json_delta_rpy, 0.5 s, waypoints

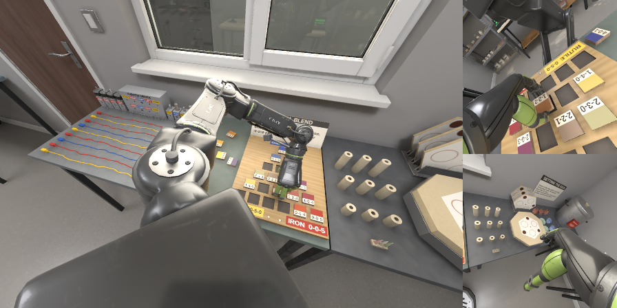R 448 -145 478, 0 0 -100, 100 0 0, 96, tips 15 -12 123, 21 106 124, 4 106 125, -13 107 122, -28 104 102. L 362 257 44, -1 -1 -100, 70 71 -1, 37, tips 15 -20 124, 23 -72 125, 6 -72 125, -10 -42 56, -22 -42 51. Base. Head 63 49. Camera 59 70 596, 30 59 -75, 89 -46 0

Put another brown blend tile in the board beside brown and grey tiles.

{"right": {"position": {"x": 0.1, "y": -0.1, "z": 0.0}, "thumb": {"thumb_x": -0.1, "thumb_y": 0.1, "thumb_z": 0.0}}, "left": {"position": {"x": -0.6, "y": 0.8, "z": -12.4}, "grip": 0.24, "thumb": {"thumb_x": 0.0, "thumb_y": -4.0, "thumb_z": -0.5}, "index": {"index_x": 0.0, "index_y": 2.5, "index_z": -0.5}, "middle": {"middle_x": 0.0, "middle_y": 2.5, "middle_z": -0.5}, "ring": {"ring_x": 0.2, "ring_y": 0.1, "ring_z": 0.6}, "little": {"little_x": 0.4, "little_y": 0.0, "little_z": -0.2}}, "head": {"pan": -0.2, "tilt": 0.0}}
